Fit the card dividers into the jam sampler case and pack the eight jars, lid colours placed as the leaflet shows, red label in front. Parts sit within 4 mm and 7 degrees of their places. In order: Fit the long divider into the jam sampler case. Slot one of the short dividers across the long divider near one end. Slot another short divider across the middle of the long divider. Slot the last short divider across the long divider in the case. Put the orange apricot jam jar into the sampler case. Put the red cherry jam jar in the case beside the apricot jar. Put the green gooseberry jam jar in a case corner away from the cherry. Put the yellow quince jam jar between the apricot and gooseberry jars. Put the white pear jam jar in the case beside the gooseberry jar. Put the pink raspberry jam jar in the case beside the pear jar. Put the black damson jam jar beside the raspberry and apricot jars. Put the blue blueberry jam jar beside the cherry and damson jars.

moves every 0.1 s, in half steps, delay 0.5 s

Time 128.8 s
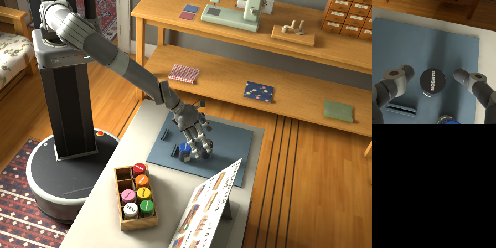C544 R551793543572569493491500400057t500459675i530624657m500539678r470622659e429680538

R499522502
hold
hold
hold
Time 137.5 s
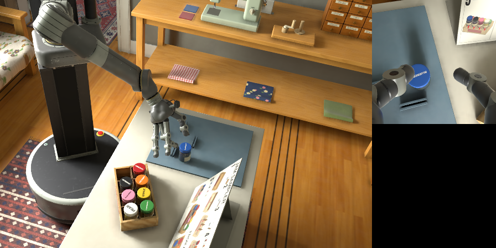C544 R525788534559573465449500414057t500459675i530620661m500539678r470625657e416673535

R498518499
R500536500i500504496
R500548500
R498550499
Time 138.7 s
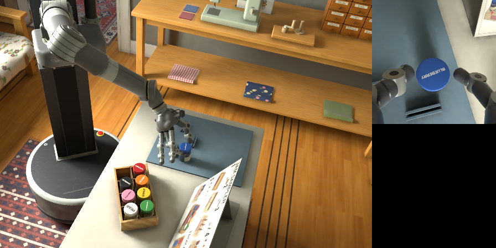C544 R528805537559573465449501414057t500459675i530622659m500539678r470625657e421688531

Rt500505500m500495500
Rt500505500i500503497m500495500
Rt500502500m500495500
Rt500500499m500495500
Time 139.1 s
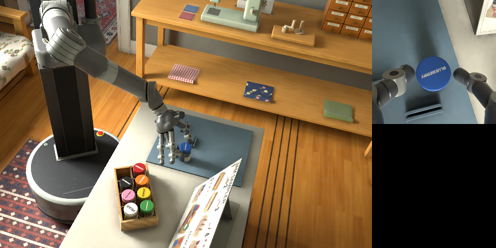C544 R528805537559573465449501414056t500459676i530622659m500539678r470625657e421689531

Rt500506499i500503497m500492498r500498502
Rt500512497i500499500m500485495r500494505
R500498500t500517496i500495504m500478493r500493506
R499482502i500494505r500492506
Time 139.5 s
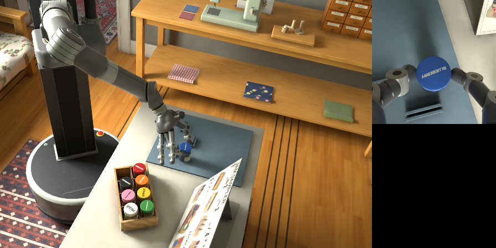C544 R528805537559573465449501414047t500463676i530621661m500533679r470624657e421689531

R498458499t500516496i500495504m500478493r500492506
R491434495i500496503r500492506
R480420490r500492505
R456430476i500497502r500492505e445422518
R433448464r500492505e425438511
R420462454500502500500r500492505e418446511
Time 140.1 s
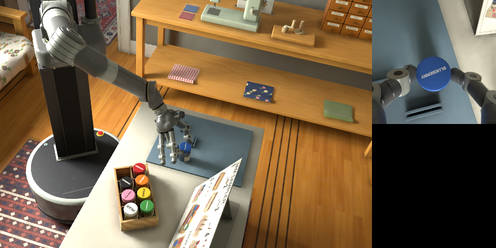C544 R528802537559573466449501414044t500465676i530613667m500532678r470617663e420684532

R419468453i500499500r500492504e417454513
R416476453i500499501r500493503e416462514
R414482452500502500500i500497501r500495502e415466516
R414486450i500496502r500496502e419472518
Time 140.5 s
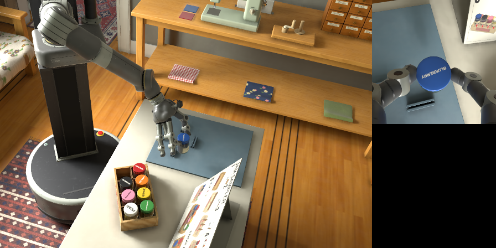C544 R521787533559573465448500414044t500465676i530609670m500532678r470607670e408669535

R415492451500502500500e422478520
R413498451i500495503e424484521
R412502453500502500500e426492521
R416506453e430496518
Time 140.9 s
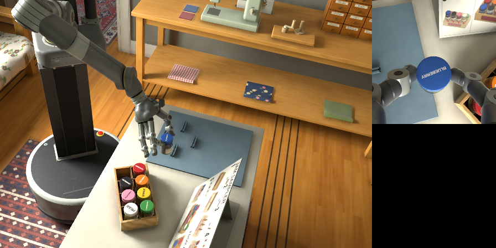C544 R502780522558573464448500415044t500465676i530608670m500532678r470597675e390661537

R426512457500502500500e440502515
R444518466e453510509
R464520478500502500500e470514503
R484514492
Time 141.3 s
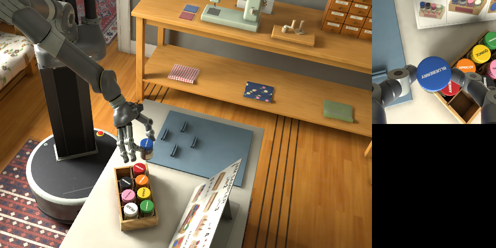C544 R483778511558573464446500416044t500465676i530602673m500532678r470594676e372658541

R496506500
hold
hold
R497524501
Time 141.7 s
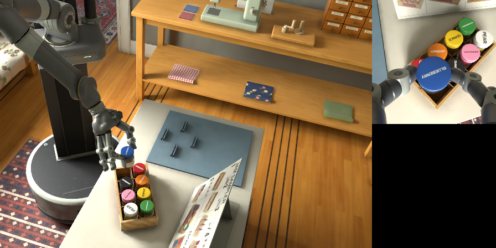C544 R469781502557573463445500416044t500465676i530600675m500532678r470594677e361662542

R497546501
R500552500
R500548500
R499554502
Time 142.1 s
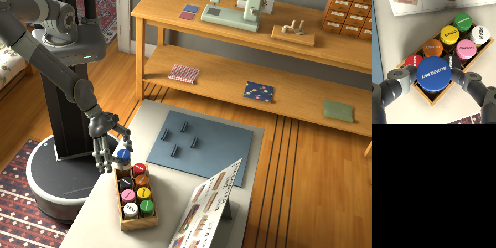C544 R468782501557573463445500416044t500465676i530600675m500532678r470594677e360662542

R499560502
R500558500
R500546500
R501526503
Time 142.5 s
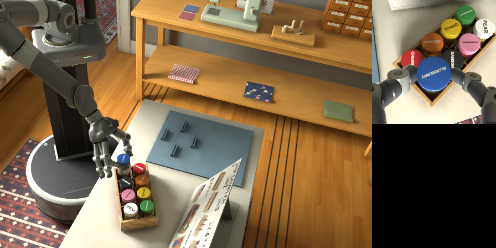C544 R468791501557573463445500416044t500465676i530600675m500532678r470594677e359673536

hold
hold
hold
Rt500508498m500488497
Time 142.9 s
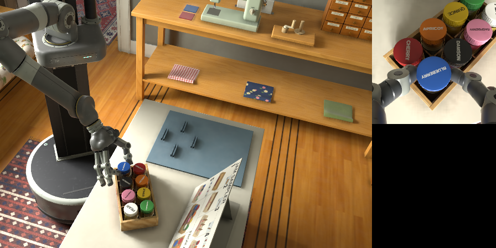C544 R467804501557573463445500416044t500465676i530600675m500532678r470594677e358685532

R500502500t500501500m500499500
Rt500498500m500501500
Rt500497500m500502500
Rt500496500m500503500
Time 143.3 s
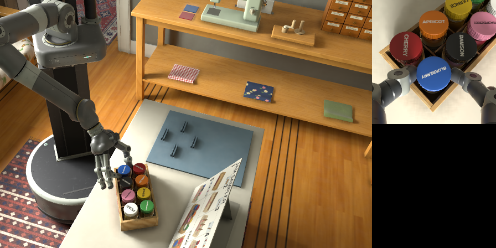C544 R468806501557573463445500416044t500465676i530600675m500532678r470594677e358686531

Rt500494500i500507496m500506500r500509496
Rt500496500i500514491m500505500r500519490
Ri500514491r500519489
Ri500514490r500515490
Ri500513490r500511491
R500490500r500510492
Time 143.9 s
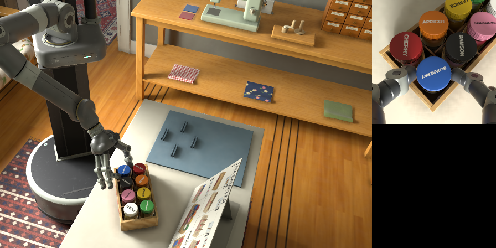C544 R468806501557573463445500416051t500461676i530600675m500536678r470594676e358686531

R500468500i500506495r500507494
R497444498r500505496
R496424495r500502498
R491412488498500499500i500501499
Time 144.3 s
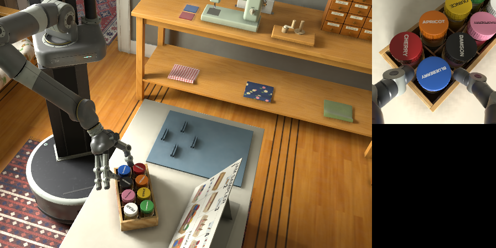C544 R468806501557573463445500416058t500459676i530616664m500540678r470615665e358686531

R489410479
R485412474499500497500
R488414474
R487428478499500497500
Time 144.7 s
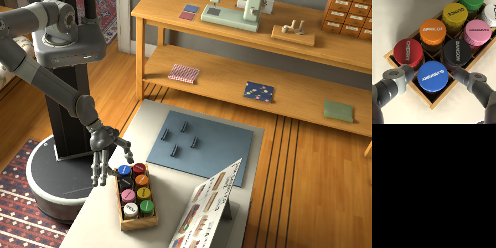C544 R467796501557573462445500417058t500458676i530624658m500540678r470624657e359674536

R492446483
R493468489498500499500i500502498
R499488495
hold
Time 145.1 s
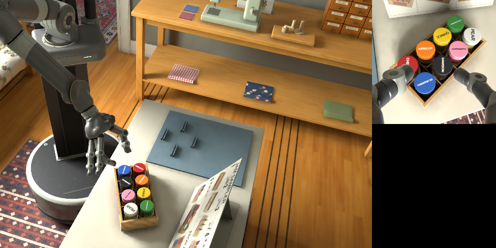C544 R464776496558572461444500417058t500458676i530623658m500540678r470624657e359655547

hold
hold
hold
hold
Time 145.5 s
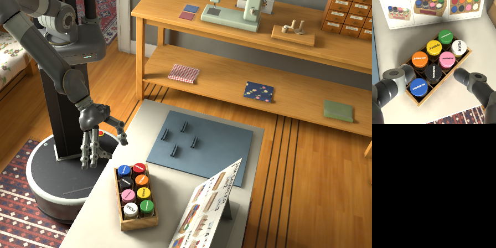C544 R463765493558571461445500417058t500458676i530623658m500540678r470624657e359648553

hold
hold
hold
hold
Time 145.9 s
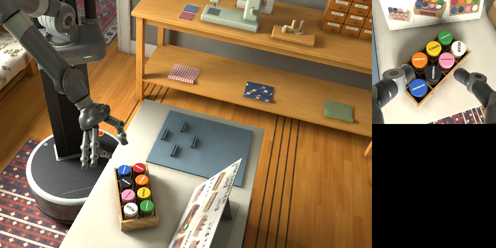C544 R463765493559571461445500417058t500458676i530623659m500540678r470624657e359648553

hold
hold
hold
hold
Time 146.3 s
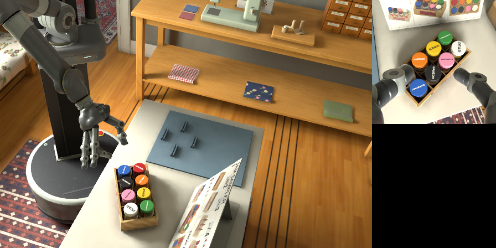C544 R463765493559571461445500417058t500458676i530623659m500540678r470624657e359649553

hold
hold
hold
hold
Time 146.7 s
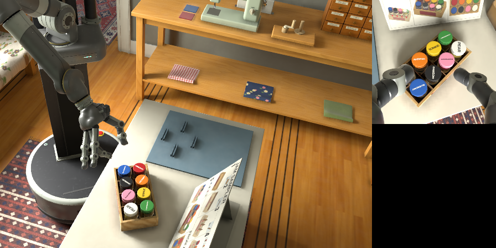C544 R463765493559571461445500417058t500458676i530623659m500540678r470624657e359649553

done
